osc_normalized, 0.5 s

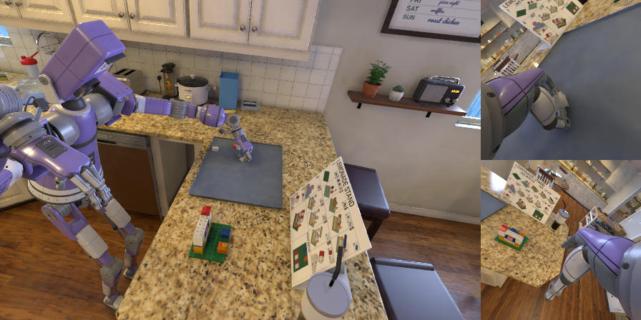R 381 -335 388, 0 0 -100, 100 0 0, 96, tips 15 -12 123, 21 106 124, 4 106 125, -13 107 122. L 595 433 3, 6 -3 -100, -85 53 -7, 16, tips 17 -25 106, 17 -67 107, 6 -44 64, -10 -42 59. Base. Camera 781 -641 782, -15 80 -58, 97 24 8

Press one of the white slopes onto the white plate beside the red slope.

[0.000, 0.000, 0.000, 0.000, 0.000, 0.000, -1.00, 0.000, 0.000, 0.000, 0.000, 0.000, 0.000, 0.000, 0.000, 0.000, 0.000, 0.000, 0.000, 0.000, -0.020, 0.157, -0.001, -0.005, 0.006, 0.97, 0.000, 0.000, 0.000, 0.000, 0.000, 0.000, 0.000, -0.006, -0.005, 0.000, -0.007, -0.009, 0.000, 0.000, 0.000]
